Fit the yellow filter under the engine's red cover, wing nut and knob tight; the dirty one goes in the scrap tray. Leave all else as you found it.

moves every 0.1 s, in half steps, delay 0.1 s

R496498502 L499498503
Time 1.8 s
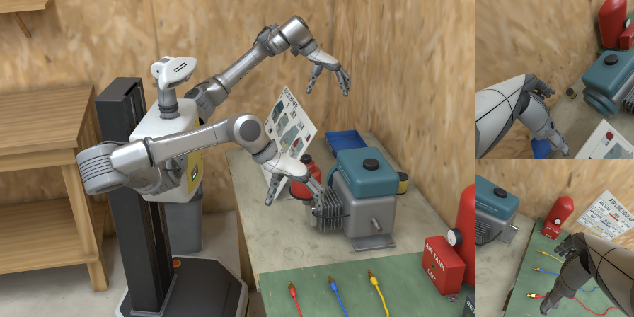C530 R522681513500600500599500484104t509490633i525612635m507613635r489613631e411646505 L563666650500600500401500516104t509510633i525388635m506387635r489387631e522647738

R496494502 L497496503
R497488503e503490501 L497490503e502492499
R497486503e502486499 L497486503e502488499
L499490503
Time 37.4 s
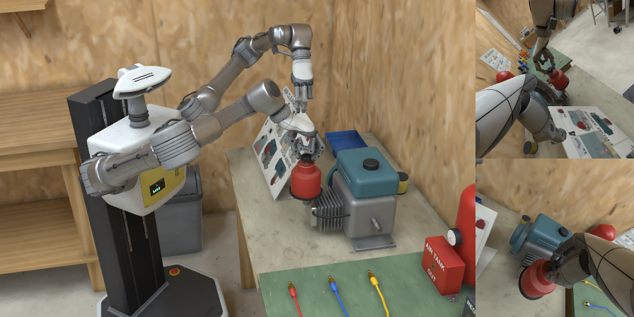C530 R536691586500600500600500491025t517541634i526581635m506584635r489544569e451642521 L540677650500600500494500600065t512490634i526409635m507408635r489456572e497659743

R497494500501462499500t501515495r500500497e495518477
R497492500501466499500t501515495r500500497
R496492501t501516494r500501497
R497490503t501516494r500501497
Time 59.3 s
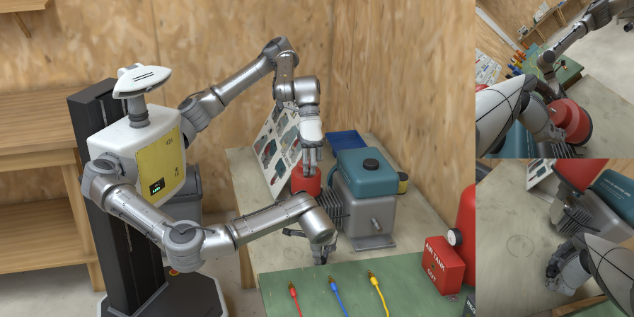C530 R545755541500600500540500592026t515527634i526569635m507571635r489547560e453703502 L539699586500600500494500600065t512490634i526409635m507408635r489456572e526647698

Rt498511498
Rt498511498
Rt498511498
Rt498511497
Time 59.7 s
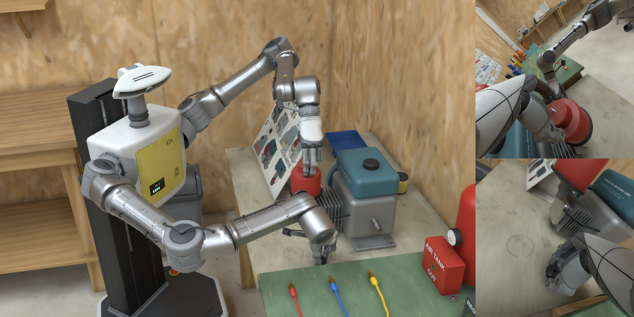C530 R545755541500600500540500592026t515527634i526569635m507571635r489547560e453703502 L539699586500600500494500600065t512490634i526409635m507408635r489456572e526647698

R499498501t498511497
Rt498511497
Rt498511498
Rt498511498
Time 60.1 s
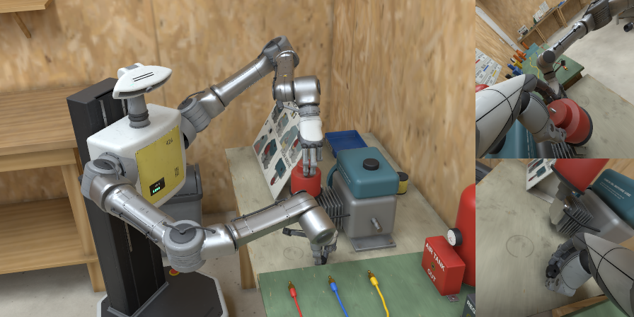C530 R545755542500600500540500592026t515527634i526569635m507571635r489547560e453703502 L539699586500600500494500600065t512490634i526409635m507408635r489456572e526647698

Rt498511498
Rt499507498i499497499m500497499 Lt500498500i500503500m499502500
Rt500502500i500499500m500499500 Lt501495500i500506500m499505500
Rt500499500i500501500m500501500 Lm500505500
Lt501496500i500505500m500505500
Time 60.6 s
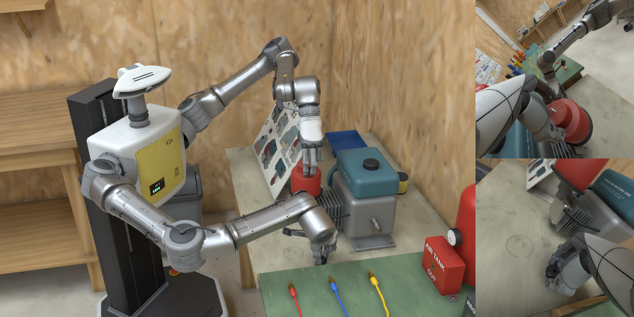C530 R545755542500600500540500592027t515527634i526569635m507571635r489547560e453703502 L539699586500600500494500600060t512488634i526412635m507411635r489456572e526647698

Rt500499500i500501500m500501500 Lt501496500i500505500m500505500
Ri500501500m500501500 Lt501496500i500505500m500505500
Rt499496500i500504500m500504500 Lt501496500i500505500m500505500
Rt499494500i500510500m500507500r500498504 Lt500501500i500499500m500505500
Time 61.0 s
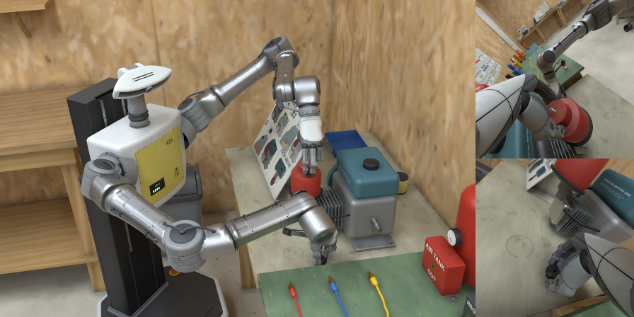C530 R545755542500600500540500592030t514525634i526570635m507573635r489547560e453703502 L539699586500600500494500600049t513483634i526418635m507417635r489456572e526647698

Rt499491499i500513500m500510500r500499506 Li500499500m500505500
Rt498491499i500513500m500511500r500499506 Lt500494500i500503500m500501500r500500499
Rt499493500m500509500r500499506 Lt501485498i499507499m500503499r500500497
Rt499497500i500504500 Lt502479497i499509499m500506498
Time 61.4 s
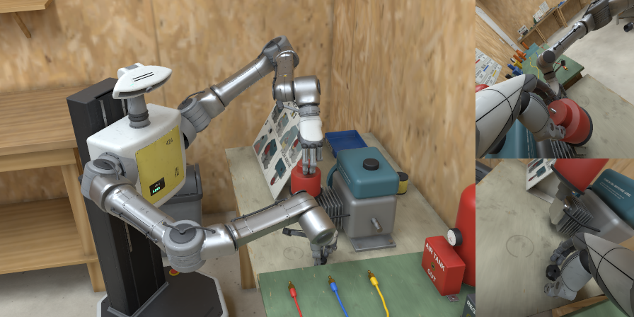C530 R545755541500600500540500592052t513516634i526584635m507584635r489545566e453703502 L539699586500600500494500600048t513484634i526419635m507421635r489456571e526647698

Rr500499503 Lt501482497r500500497
Lt501481497i499510499m500509498r500500497
Lt501482497r500500497
L497494500t501482497i499510498r500500497
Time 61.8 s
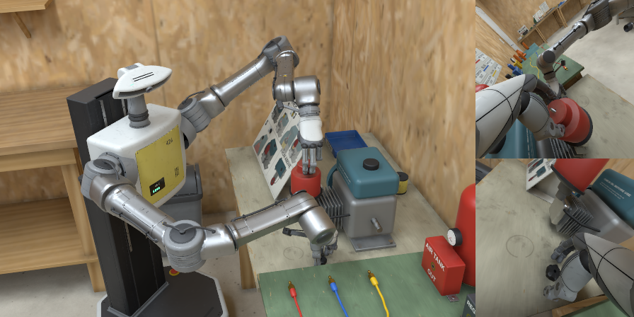C530 R545755542500600500540500592059t512513634i526588635m507589635r489544571e453703502 L539699586500600500494500600045t513481634i526419636m507420635r489456567e526647698

L497486500t501481497r500499497
L497470500t501481497r500499497
L496452499t501481496r500499497
L496430499t501481496
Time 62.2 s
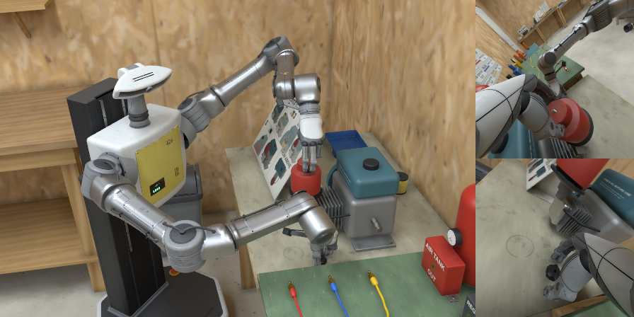C530 R545755542500600500540500592059t512513634i526588635m507589635r489544571e453703502 L539696586500600500495500600045t513482634i526420635m507421635r489455563e525646698

L496416499t501481497r500499498e487476484
Re504496504 L497410500t501481497e485472481
L494410497t501481497r500499499e489472477
L486414489500498500500t501481497e492470472
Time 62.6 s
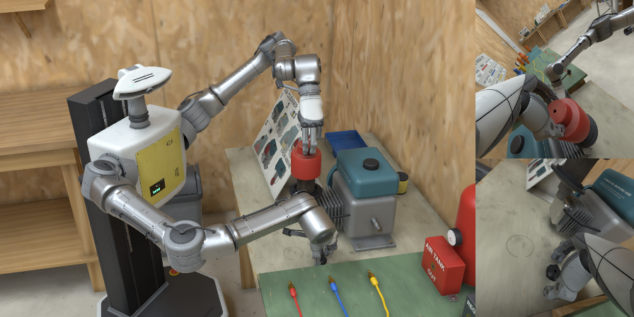C530 R545755542500600500540500592059t512513634i526588635m507589635r489544571e453703502 L539679586500600500494500600045t513482634i526420635m507421635r489454561e522641696

L469428474500492500500t501481497r500499500
L445458453501486499500t501481497
L427486437501484499500t501481497
L418498432500482500500t501481497e483462446
